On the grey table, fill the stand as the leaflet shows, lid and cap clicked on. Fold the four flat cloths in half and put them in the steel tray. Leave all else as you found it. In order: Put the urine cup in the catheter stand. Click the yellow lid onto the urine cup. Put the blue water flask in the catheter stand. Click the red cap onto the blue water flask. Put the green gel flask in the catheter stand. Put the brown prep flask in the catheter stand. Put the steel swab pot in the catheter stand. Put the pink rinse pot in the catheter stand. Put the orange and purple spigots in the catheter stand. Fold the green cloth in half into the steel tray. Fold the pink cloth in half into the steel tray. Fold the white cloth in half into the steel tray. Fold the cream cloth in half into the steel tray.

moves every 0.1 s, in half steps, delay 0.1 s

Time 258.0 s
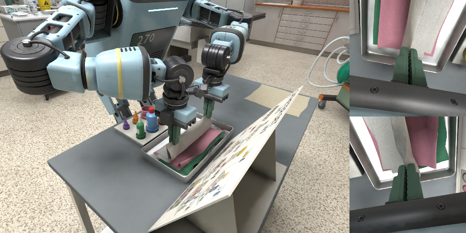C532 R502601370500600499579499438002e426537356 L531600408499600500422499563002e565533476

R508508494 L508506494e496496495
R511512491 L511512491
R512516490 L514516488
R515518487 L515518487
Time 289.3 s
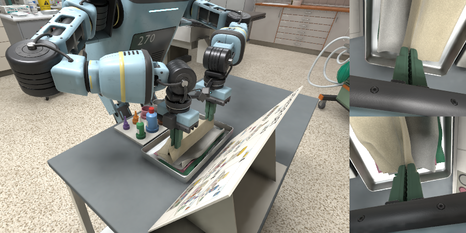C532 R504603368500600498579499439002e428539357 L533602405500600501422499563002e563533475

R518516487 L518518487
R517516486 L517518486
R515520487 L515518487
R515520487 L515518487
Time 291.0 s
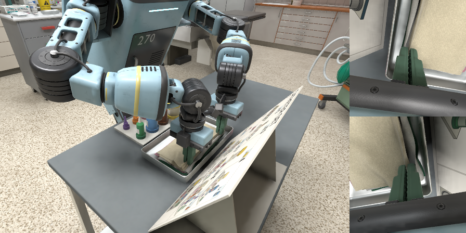C532 R513612361500600498579499439002e437542358 L542611398500600501422499563002e557538472

hold
R500500500500502500516 L500500500500500500516
hold
hold
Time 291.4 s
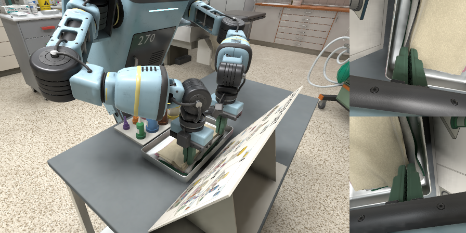C532 R513612361500600498579499438004e437542358 L542611398500600500422500563009e557538472

hold
hold
hold
R503494497 L503494497
R506486495 L506486495
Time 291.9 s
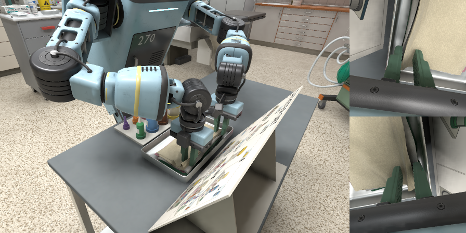C532 R513612361500600498579499438018e437542358 L542611398500600500422500563018e557538472

R509476495 L506476492
R510468494 L506468492
R505458496 L505458496
R497452500500498500511 L500450500500500500511
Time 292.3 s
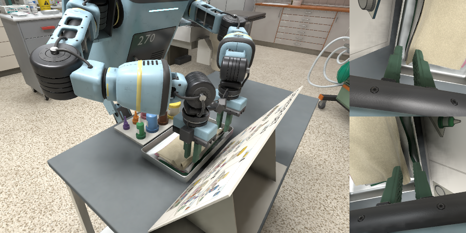C532 R515606360500600498579499438018e438541358 L543605397500600500422500563018e557536471

R494446502 L497446503
R495448504500500500514 L495448504500500500519e511466501
R495456504 L495456504
R497462503501500502504 L495462504500500500505
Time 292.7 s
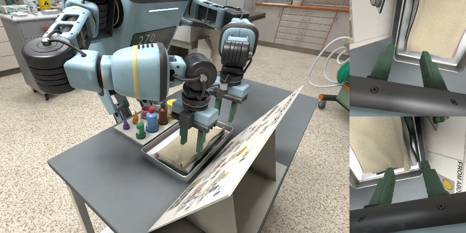C532 R514595360500600498579498438042e437537357 L543594397500600500422500563041e560530472

R498472501 L497472503
R498480501 L498480501
R498490501 L500490500
hold
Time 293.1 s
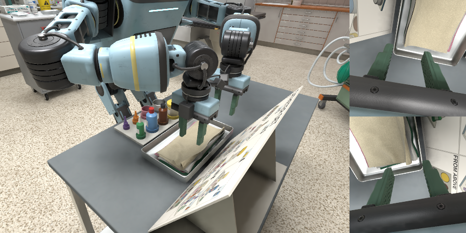C532 R514589361500600498579499438046e437534356 L542588398500600500422500563046e561526473

hold
R495494504500500500512 L495494504500500500512
R489486509500500500524 L489486509500500500524
R483478511e485486497 L483478514
R479472515500500500519e481480495 L480472517500500500520
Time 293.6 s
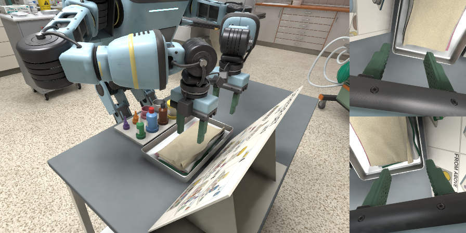C532 R513587362500600498579499439063e436534356 L541586399500600500422500563062e562525473

R473464520 L474464522
R469458526500500500512 L469458526501500502512
R468454527 L467454525e509470508
R467456525498500501512 L467456525500500500512
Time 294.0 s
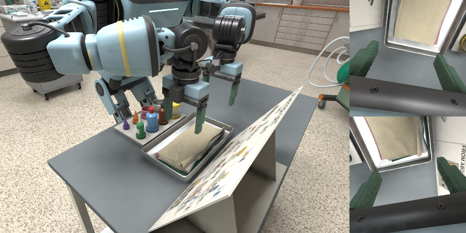C532 R507580366500600498579499438094e431530355 L536579403500600500422500563094e564521475

R471460522 L472460523
R477470519501500502504 L477470519501500502504
R485476513 L483478514
R489484509 L489484509
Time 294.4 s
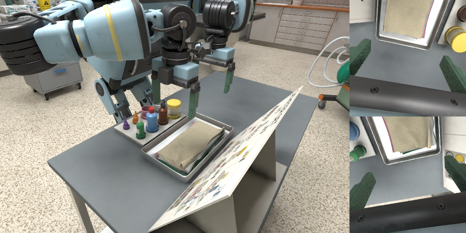C532 R501571371500600498579499438110e426526355 L529570408500600500422500563110e566516476

R493492504500500500500 L494490505
hold
hold
hold
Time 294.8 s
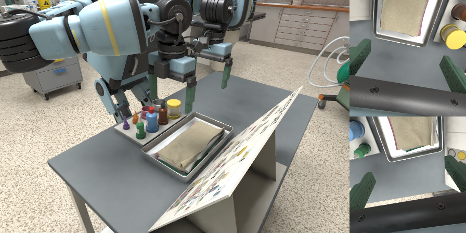C532 R499569372500600498579499438110e425525355 L528568410499600501422499563110e566515477

hold
hold
B495502500
B486506500
R498498504 B475510500
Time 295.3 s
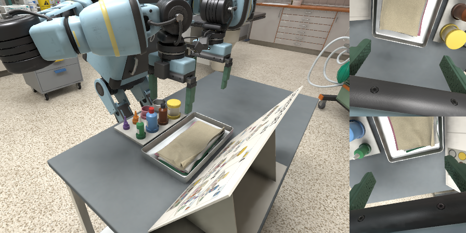C532 R499569373500600498579499438110e424525356 L527568410499600501422499563110e566515477

L497496505499500498500 B466514500
B458517500
B451520500
L500500503 B445522500
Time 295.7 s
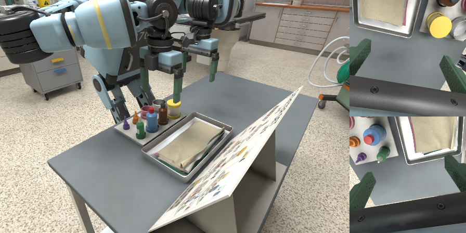C532 R490569388500600498579499438110e417525369 L519568425500600501422499563110e558515490

B441523500
B438525500
B438525500
B439524500
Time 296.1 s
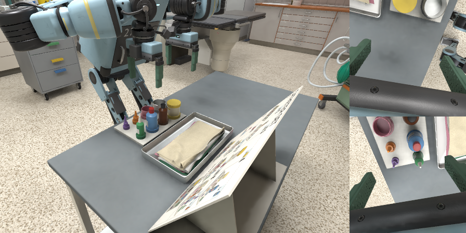C532 R476569412500600498579499438110e403525392 L504568450500600501422499563110e545515514

B442523501
B447521501
B452519500
B459516500
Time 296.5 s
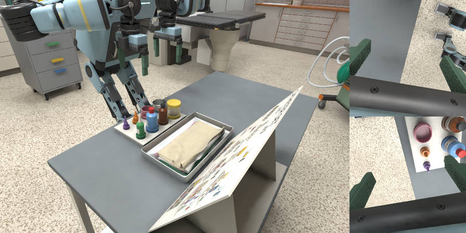C532 R462569435500600498579499439110e390525416 L491568473500600500422500562110e531515538

B467513500
B477510500
B488506500
hold
